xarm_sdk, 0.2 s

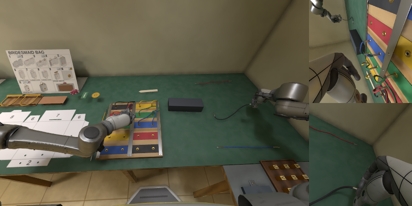R 570 -613 88, 3 -1 -100, 91 -42 3, 0, tips 18 43 122, 19 59 123, 7 49 68, -11 47 60. L 516 144 107, 86 15 -48, -17 99 1, 20, tips 16 -26 122, 17 -76 123, 7 -47 80, -11 -44 71. Base. Head -2 49. Camera 132 -5 629, 66 -3 -75, -4 -100 0
right.set_servo_cartesian([570.4, -613.0, 88.4, 178.4, 0.0, 65.0])
right.set_gripper_position(0)
right.move_thumb(18.5, 43.4, 122.5)
right.move_index(19.2, 59.1, 123.4)
right.move_middle(7.1, 48.9, 67.8)
right.move_ring(-10.8, 46.7, 60.0)
left.set_servo_cartesian([515.9, 144.3, 106.7, 179.3, 61.1, -170.8])
left.set_gripper_position(164)
left.move_thumb(15.6, -25.7, 122.3)
left.move_index(17.1, -76.4, 123.2)
left.move_middle(6.7, -47.5, 79.6)
left.move_ring(-10.8, -43.7, 71.4)
base.move(0.0, 0.0, 0.0)
head.move(-2.3, 48.6)

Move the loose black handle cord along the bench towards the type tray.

right.set_servo_cartesian([568.5, -643.2, 49.4, 178.0, -0.2, 64.3])
right.move_thumb(18.5, 52.9, 118.3)
right.move_index(20.7, 50.9, 119.2)
right.move_middle(7.1, 48.9, 68.2)
right.move_ring(-10.9, 46.8, 60.7)
left.set_servo_cartesian([515.9, 144.6, 106.9, 179.4, 61.1, -170.6])
left.set_gripper_position(165)
left.move_thumb(15.4, -25.7, 122.3)
left.move_index(17.5, -75.9, 123.2)
left.move_middle(6.7, -47.5, 78.9)
left.move_ring(-10.8, -43.7, 71.5)
base.move(0.0, 0.1, 0.0)
